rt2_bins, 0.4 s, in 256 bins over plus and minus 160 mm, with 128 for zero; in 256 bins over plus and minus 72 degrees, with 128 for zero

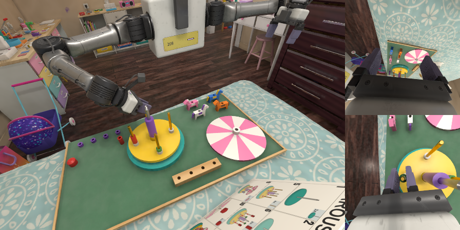R 442 -313 162, -12 66 -75, 98 18 0, 18. L 419 321 290, 1 -24 -97, 100 4 0, 94. Base. Camera 926 -345 542, -70 20 -68, 36 93 -9

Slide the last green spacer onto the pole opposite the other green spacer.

0 128 128 88 128 128 128 232 128 128 128 128 128 128 0 128 128 128
